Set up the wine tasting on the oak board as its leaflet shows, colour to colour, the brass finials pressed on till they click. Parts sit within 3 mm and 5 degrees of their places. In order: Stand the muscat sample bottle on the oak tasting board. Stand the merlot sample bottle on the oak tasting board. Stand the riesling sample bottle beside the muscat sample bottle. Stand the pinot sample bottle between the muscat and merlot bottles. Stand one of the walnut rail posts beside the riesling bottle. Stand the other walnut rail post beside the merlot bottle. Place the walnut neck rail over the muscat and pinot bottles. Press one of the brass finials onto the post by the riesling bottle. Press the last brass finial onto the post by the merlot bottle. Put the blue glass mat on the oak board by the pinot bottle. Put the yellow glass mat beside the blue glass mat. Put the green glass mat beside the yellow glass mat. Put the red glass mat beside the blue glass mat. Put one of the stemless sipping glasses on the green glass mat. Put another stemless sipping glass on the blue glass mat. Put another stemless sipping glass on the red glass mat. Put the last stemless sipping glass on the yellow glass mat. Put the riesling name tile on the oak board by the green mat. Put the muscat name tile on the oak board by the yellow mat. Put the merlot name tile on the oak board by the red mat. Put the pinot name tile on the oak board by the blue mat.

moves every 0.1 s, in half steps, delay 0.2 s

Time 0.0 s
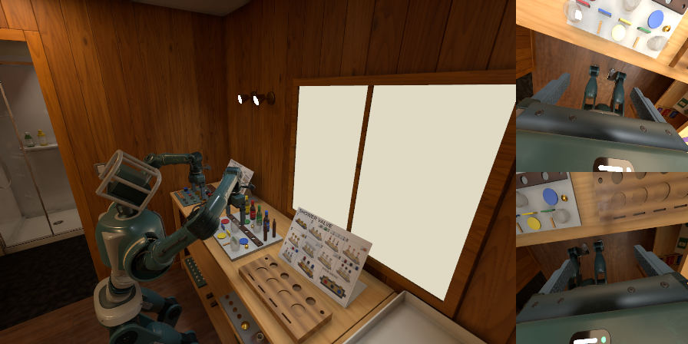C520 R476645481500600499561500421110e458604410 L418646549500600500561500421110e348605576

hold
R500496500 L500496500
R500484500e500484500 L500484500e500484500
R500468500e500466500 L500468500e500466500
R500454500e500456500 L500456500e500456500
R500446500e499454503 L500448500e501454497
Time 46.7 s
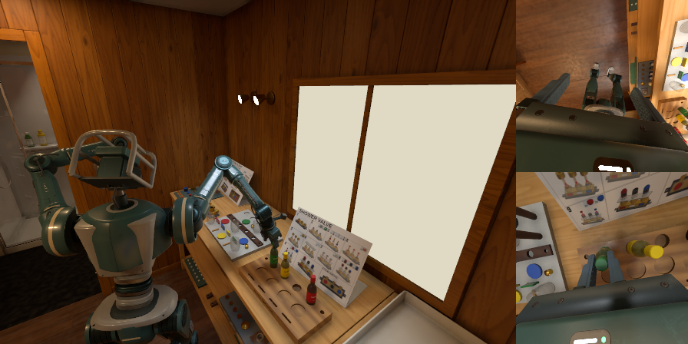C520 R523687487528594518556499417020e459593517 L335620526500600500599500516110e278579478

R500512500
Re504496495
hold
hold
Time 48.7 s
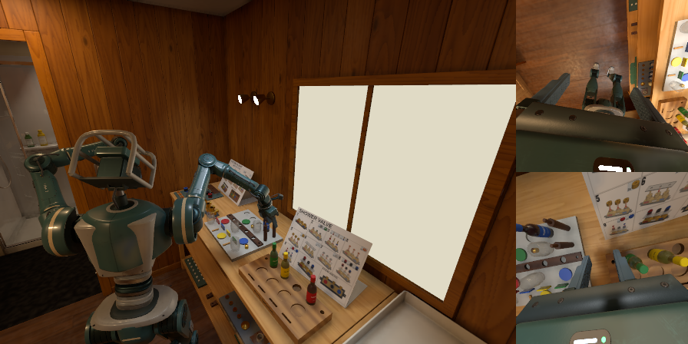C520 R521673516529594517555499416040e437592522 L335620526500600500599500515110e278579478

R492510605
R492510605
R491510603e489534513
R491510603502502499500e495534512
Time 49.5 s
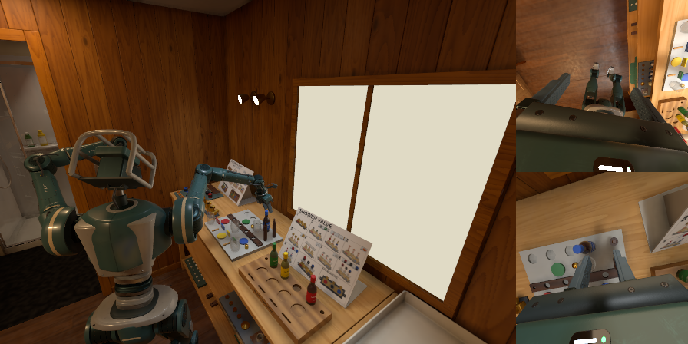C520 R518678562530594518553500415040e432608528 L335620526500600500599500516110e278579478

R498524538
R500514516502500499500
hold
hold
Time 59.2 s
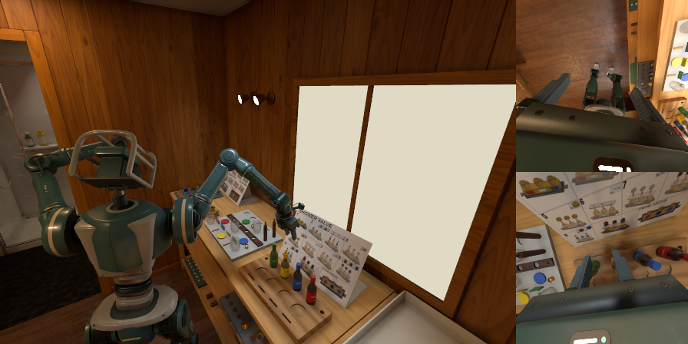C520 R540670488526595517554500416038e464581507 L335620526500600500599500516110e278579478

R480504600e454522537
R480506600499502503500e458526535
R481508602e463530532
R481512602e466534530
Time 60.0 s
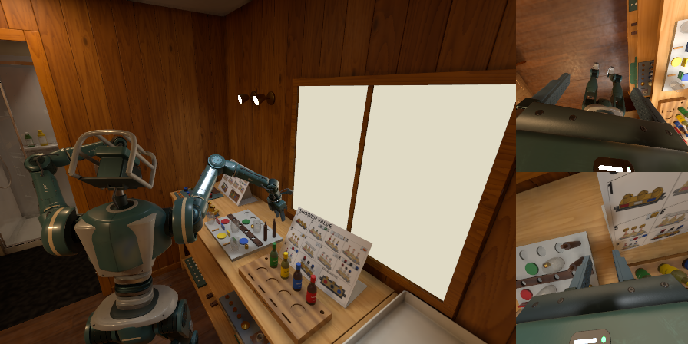C520 R533674532524596514553499415038e448595522 L335620526500600500599500516110e278579478

R483540585499502503500
R487538560e502536512
R494530531
R500516512
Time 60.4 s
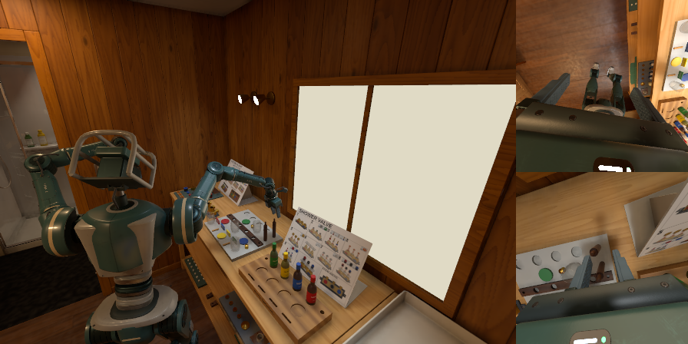C520 R529682551523596513552499415038e447606526 L335620526500600500599500515110e278579478

hold
hold
hold
R499518498
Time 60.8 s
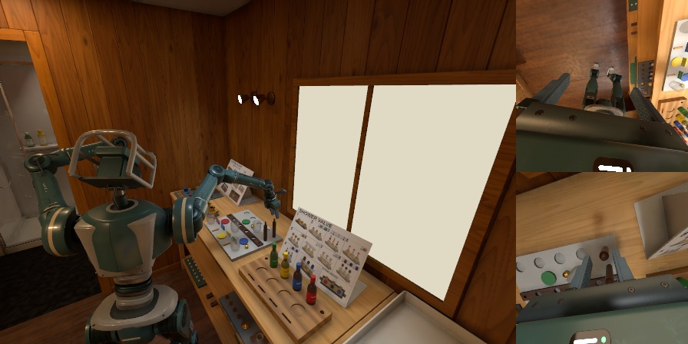C520 R529685554523596514552500415038e447607527 L335620526500600500599500516110e278579478

R496542497498500501500
R499564498
R500576500e515540506
R500564500e511532503
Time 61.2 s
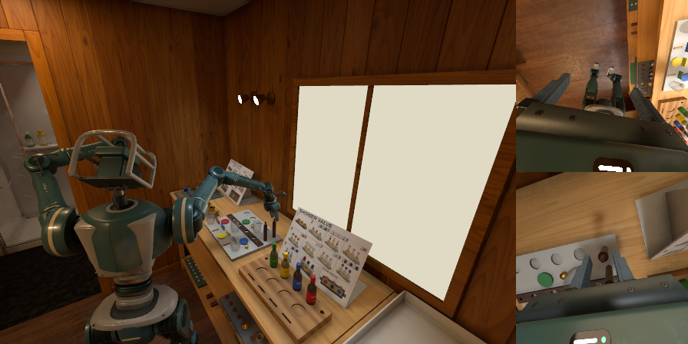C520 R529693554523596513552499415038e448612528 L335620526500600500599500516110e278579478

R500540500e510520501
R498518501
hold
R500500500
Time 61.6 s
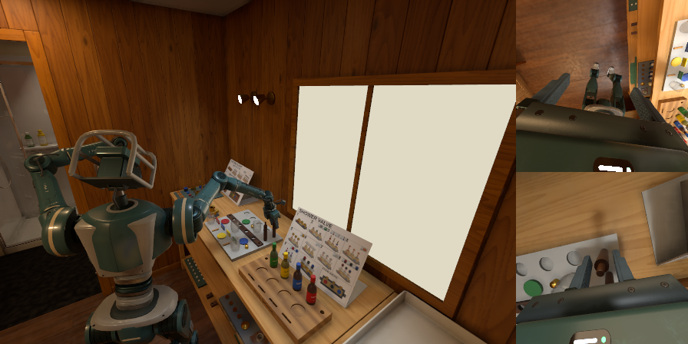C520 R529703553523596513552499415038e450617528 L335620526500600500599500516110e278579478

hold
R500500500500500500462
hold
hold
hold
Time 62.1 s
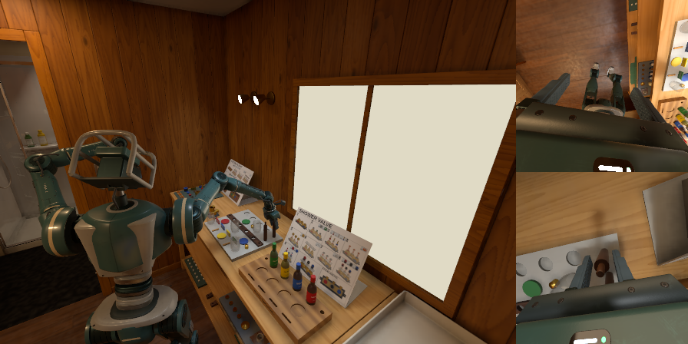C520 R528703554523596513552499415028e450617528 L335620526500600500599500516110e278579478

hold
hold
R500498500
R500490500
R500476500
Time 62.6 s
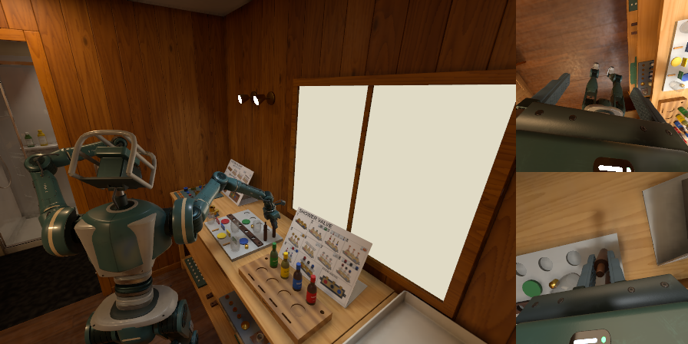C520 R528703553523596513552499415021e450617528 L335620526500600500599500516110e278579478

R500458500
R500446500
R500454500
R499470498
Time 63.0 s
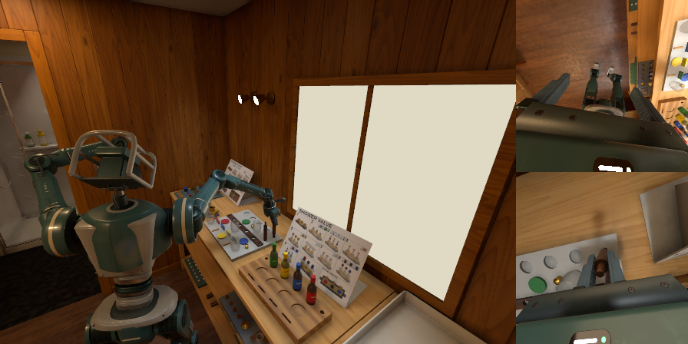C520 R528695554523596513552499415021e448613528 L335620526500600500599500516110e278579478

R500486500
hold
hold
R502500499
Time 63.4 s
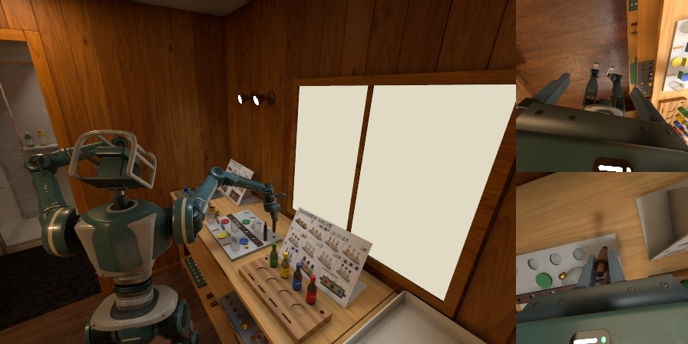C520 R528691554523596513552499415021e448611527 L335620526500600500599500516110e278579478

R501498497
R499486494
R494474485e493474495
R487474457500498500500e486458492
R482482427e484452488
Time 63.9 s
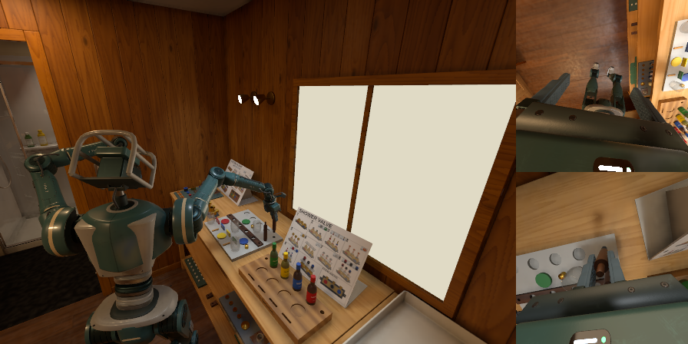C520 R528689552523596513552499415021e447608527 L335620526500600500599500516110e278579478

R478492411e485452485
R475500406498498501500
R474504404
R475506406498498501500
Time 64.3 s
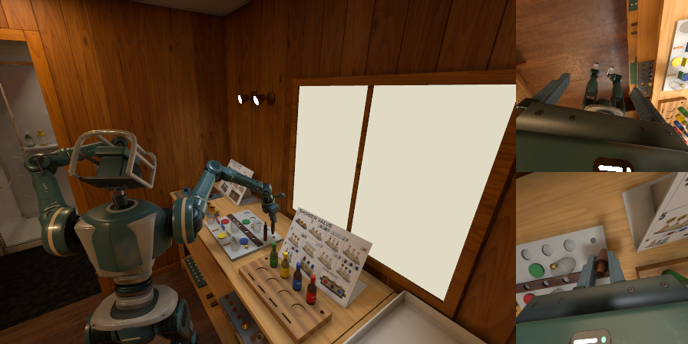C520 R524686537523596514553499415021e444598524 L335620526500600500599500516110e278579478

R475506406e513462479
R477508405500498500500
R476512408
R480516415498498501500
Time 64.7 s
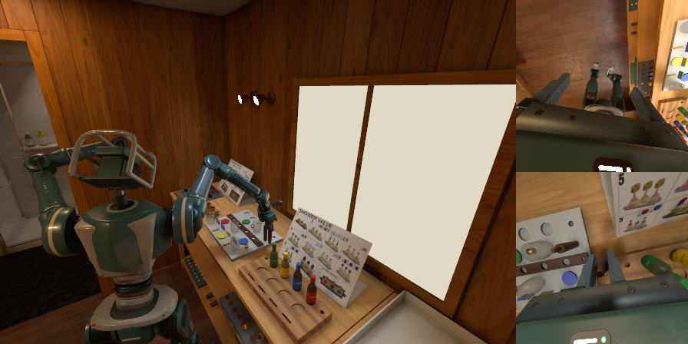C520 R518687516522597513555499416021e446589519 L335620526500600500599500515110e278578478

R485518440
R490520466
R498514488
hold
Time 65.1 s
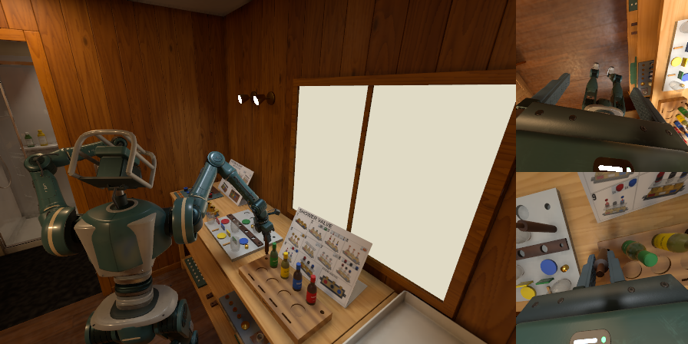C520 R514691500521597513556499417021e451588517 L335620526500600500599500516110e278578478

R500500500
hold
R500500500
R500508500
R500514500
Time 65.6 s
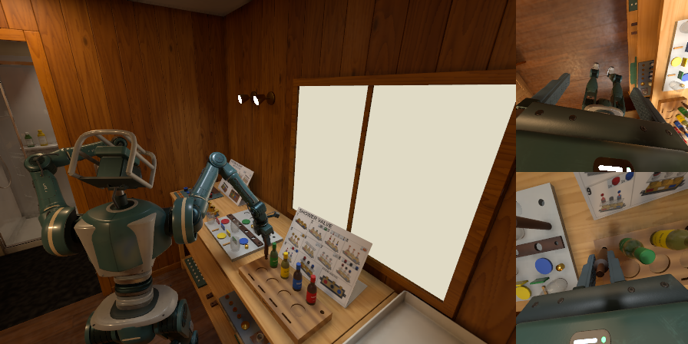C520 R513692499521597513556499417021e451588517 L335620526500600500599500516110e278578478

R501516502502500499500e511504499
R501516502e511504499
R500518500e510508501
R500520500e511510503
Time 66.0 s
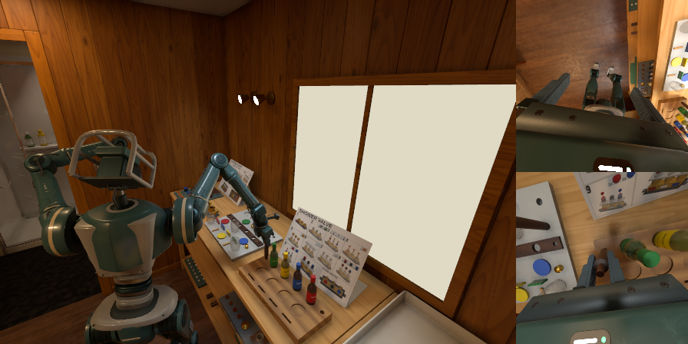C520 R514695499521597514556499417021e453590518 L335620526500600500599500516110e278579478

R500518500
R500516500
R500510500
hold
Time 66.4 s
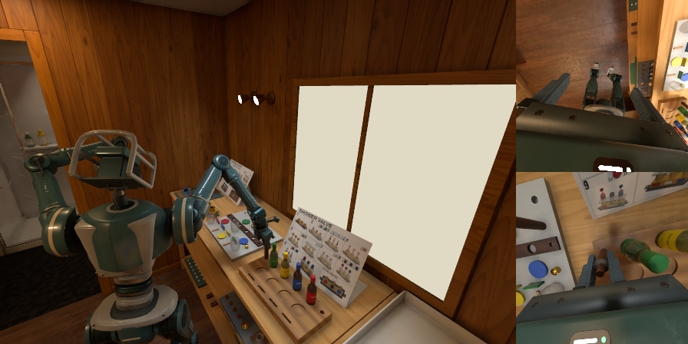C520 R514699499521597514556499417021e456592518 L335620526500600500599500516110e278579478

hold
R500502500500500500517
hold
hold
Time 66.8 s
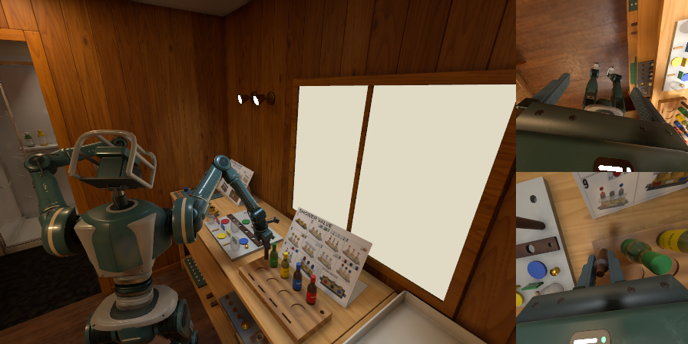C520 R514699499521597514556499417021e456592518 L335620526500600500599500516110e278579478

hold
R501496502
R500480500
R498460501
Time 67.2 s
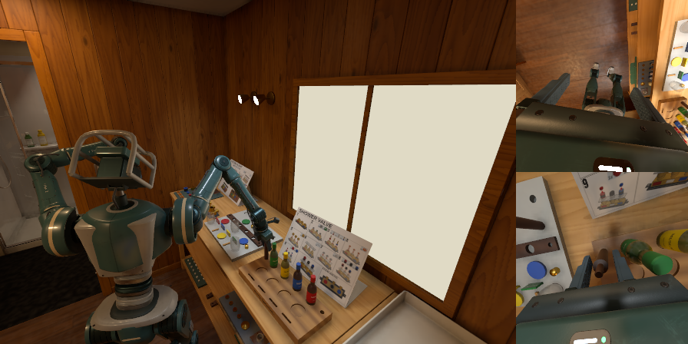C520 R514699499521597514556499417038e456592518 L335620526500600500599500516110e278579478

R498430501
R499406507500504500500
R500406530500512500500
R502422556498520501500
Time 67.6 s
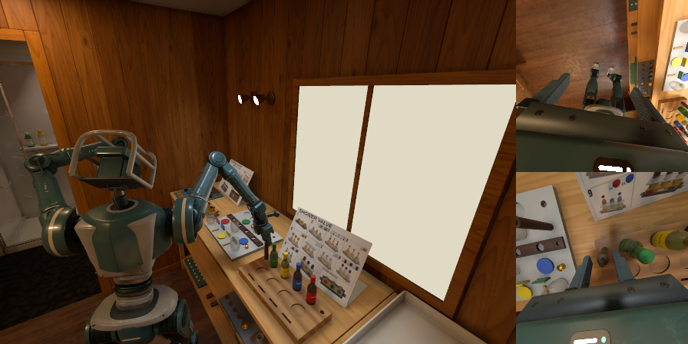C520 R514685500522597514555500416038e447584516 L335620526500600500599500516110e278579478

R503458583498530501500
R501494600500536500500
R499518606500538500500
R501526605500538500500e475564532
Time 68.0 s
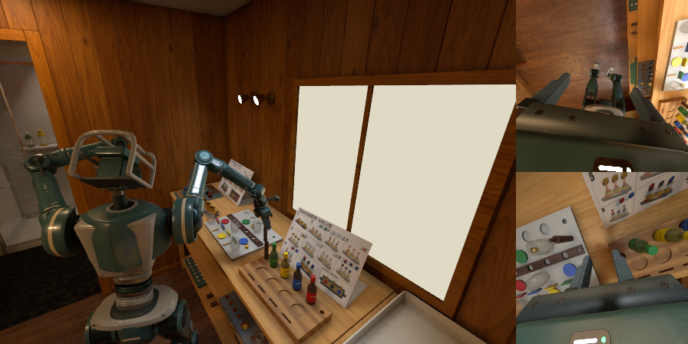C520 R514675517524597509537499407038e433589520 L335620526500600500599500516110e278579478

R500530603503538501500
R499532597503536501500
R500534571502526499500
R502530540502514499500
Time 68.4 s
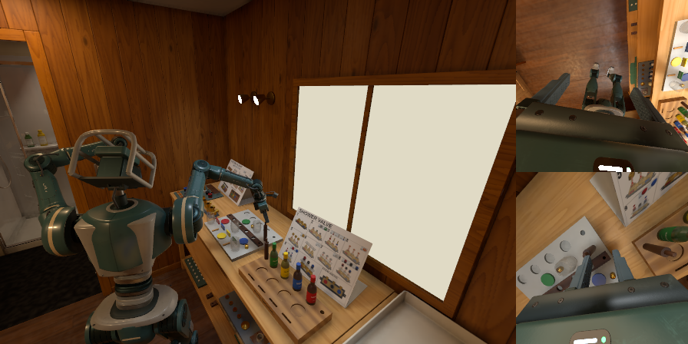C520 R515681539526596502510499400038e429604527 L335620526500600500599500516110e278578478

R500518516
hold
hold
R500500500500502500500
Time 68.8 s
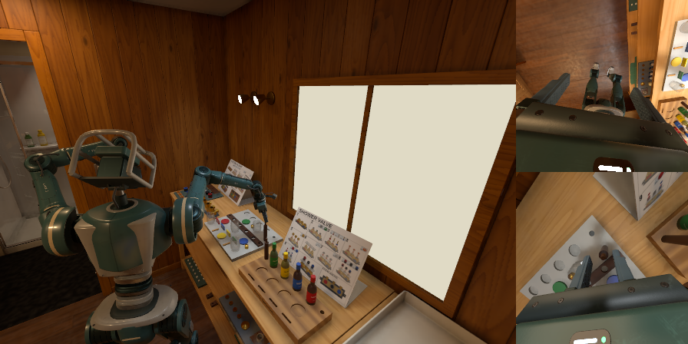C520 R515685544527596501503500400038e429609528 L335620526500600500599500516110e278578478

hold
R502500499500500500500
hold
hold
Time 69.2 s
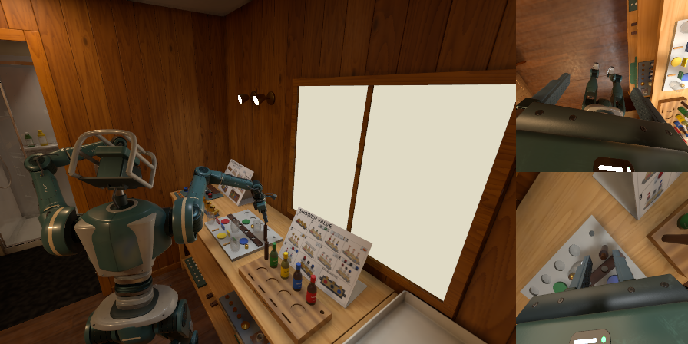C520 R515685544527596500503500400038e429610529 L335620526500600500599500516110e278578478

R500518500
R500542500
R500564500e513530507
R500574500e513536507
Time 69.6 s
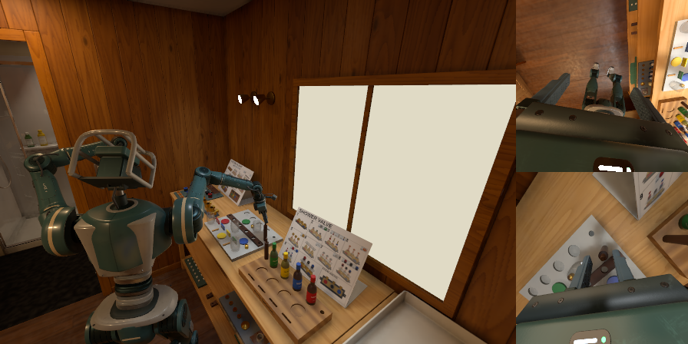C520 R515689544527596500503500400038e430612529 L335620526500600500599500516110e278578478

R501562502e512530505
R500542500
R500520500500500500500
hold
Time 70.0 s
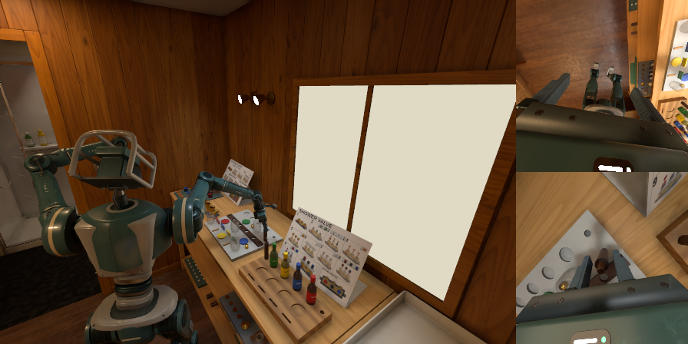C520 R515702544527596500503500400038e433618530 L335620526500600500599500516110e278579478

hold
hold
R500498500500500500462
hold
hold
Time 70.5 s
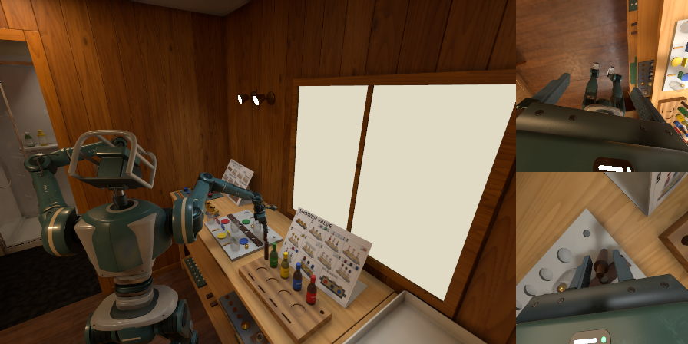C520 R515703544527596500503499400035e433619530 L335620526500600500599500516110e278579478

hold
hold
hold
R500494500
R500484500
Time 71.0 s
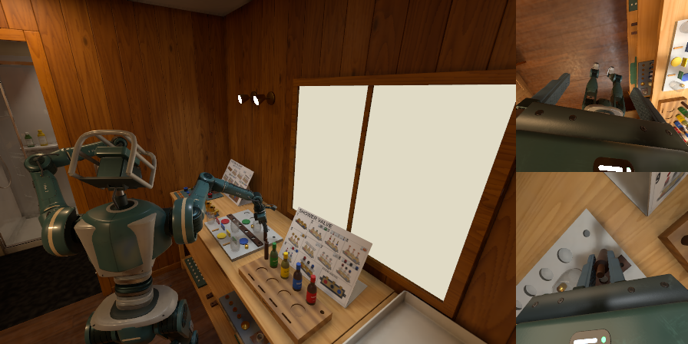C520 R515703544527596500503499400021e433619530 L335620526500600500599500516110e278579478

R500468500
R500452500
R499450498
R499462498
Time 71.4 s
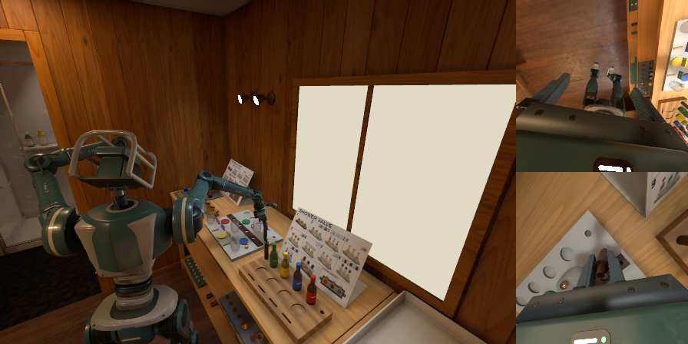C520 R515696544527596500503500400021e431615530 L335620526500600500599500516110e278579478

R500478500
R501490502
hold
hold
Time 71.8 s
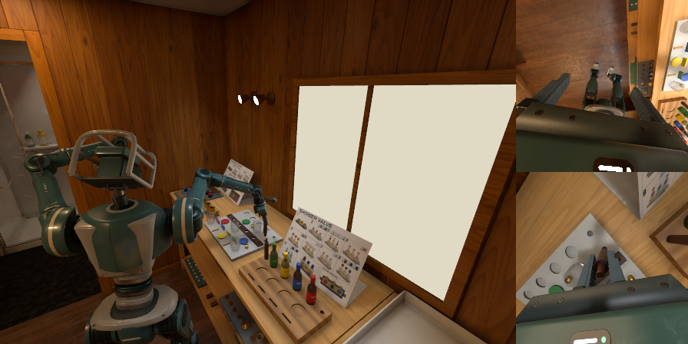C520 R515691544527596500503499400021e430613529 L335620526500600500599500516110e278579478

hold
R503486494e503484496
R506468483
R520456457
R530452431
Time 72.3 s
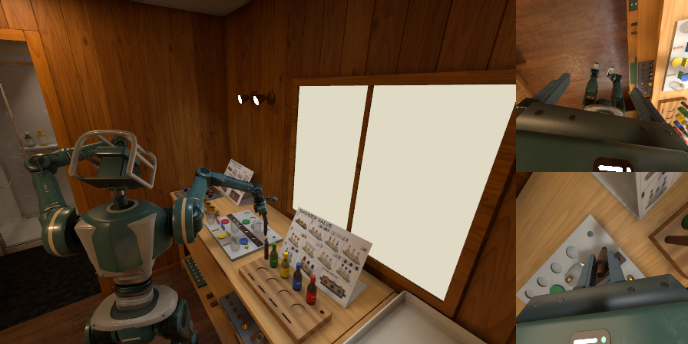C520 R516687543527596500503499400021e431610528 L335620526500600500599500516110e278579478

R539458414e532454487
R541466409500498500500e540454485
R542468406e543460483
R542470406e547464481
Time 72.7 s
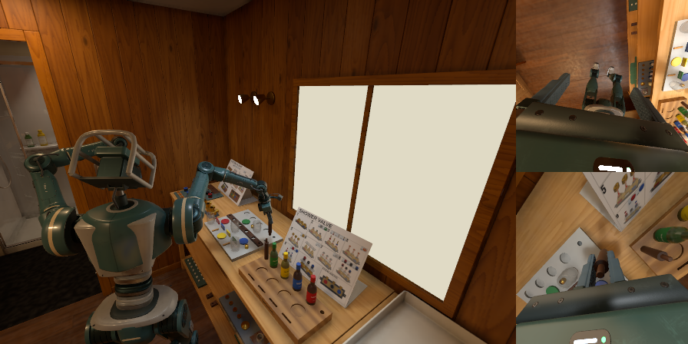C520 R523678525526596501504500400021e437600526 L335620526500600500599500515110e278578478

R542470406e554466477
R542468406e553466475
R542468406e553470473
R542470406499498498500e556472469
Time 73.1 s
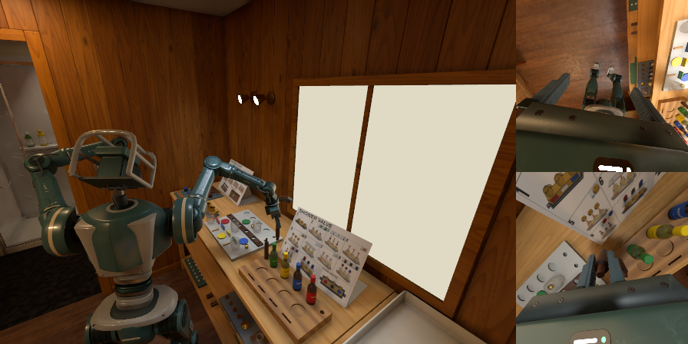C520 R532672505526597501504500400021e448592521 L335620526500600500599500516110e278579478

R542470406e558474465
R542468406e558476461
R542468406
R542468406
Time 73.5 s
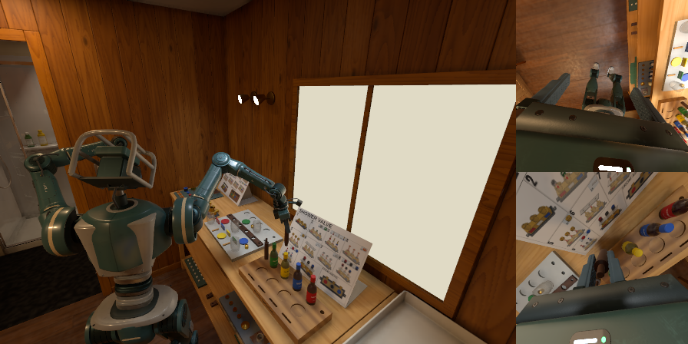C520 R540665484526596501505499400021e461586513 L335620526500600500599499516110e278579478

R540470407
R542470406
R542470406500498500500e557490443
R542470406e556492439
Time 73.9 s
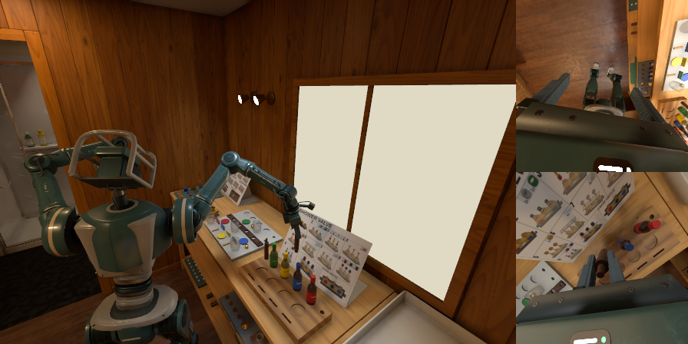C520 R549658463526597501505499400021e474584503 L335620526501600500599499516110e278579478

R542468406e554498440
R542468406e553504439
R542472406499500498500e551508435
R541478404e555526438
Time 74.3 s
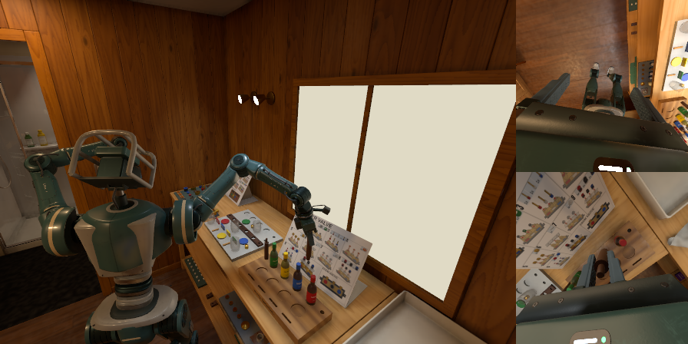C520 R558651443525597501506499400021e486583489 L335620526501600500599499516110e278579478

R539502410e561554450
R536534421e564580460
R525570447499498498500e548576475
R513594474e527552487
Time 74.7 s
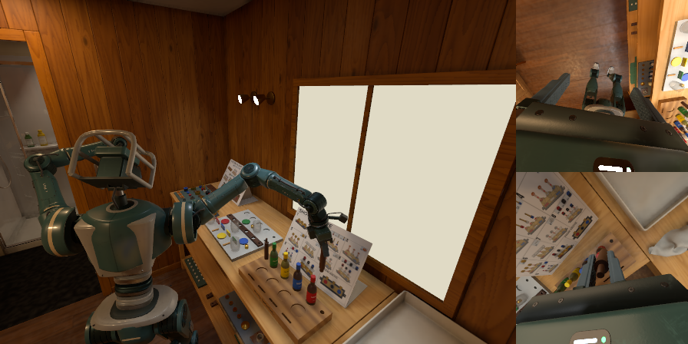C520 R566652423525597501506499400021e499594477 L335620526501600500599499516110e278579478

R504602491e515534494
R500604500e512528493
R500604500e512528489
R500600500
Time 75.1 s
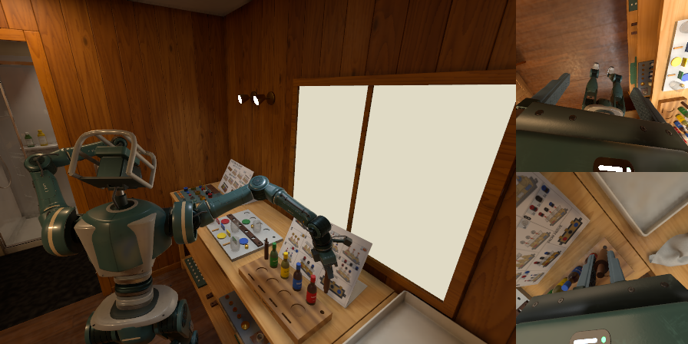C520 R567674420526597501507499400021e504604474 L335620526500600500599499516110e278579478

R499576503
R499548503e507526501
R498524501
hold
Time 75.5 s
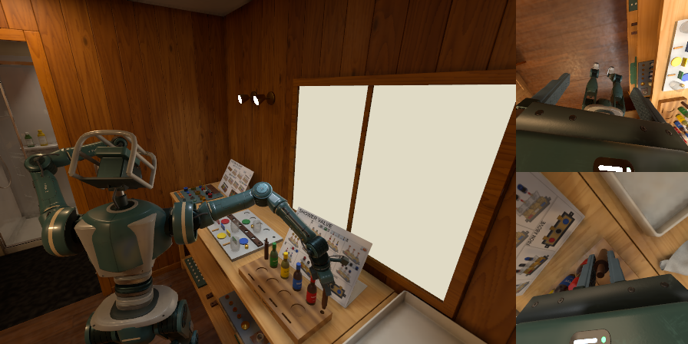C520 R567691420526597501507499400021e506610472 L335620526500600500599500515110e278579478

hold
hold
R498506501500502500500
R497514502499502503500
R497518502
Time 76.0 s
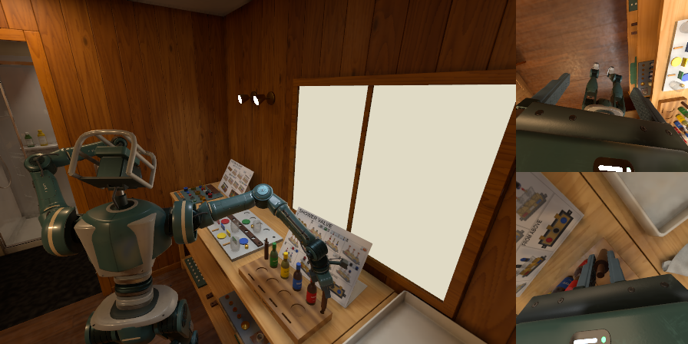C520 R567692420526597501507499400021e507611473 L335620526500600500599500516110e278579478

R498516501
R500518500
R500520500
R500520500
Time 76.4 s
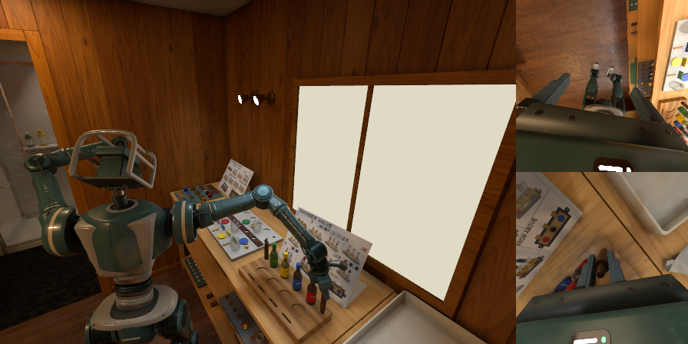C520 R567695420525597500506499400021e507612472 L335620526500600500599500516110e278579478

R500518500
hold
hold
R500502500500500500517
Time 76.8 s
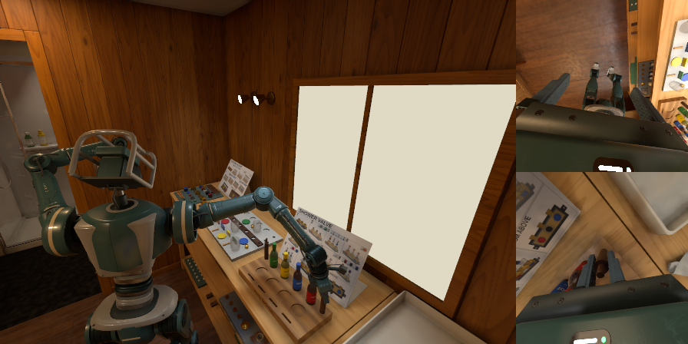C520 R567699420525597500506499400021e508614471 L335620526500600500599500516110e278579478

hold
hold
hold
R500496500
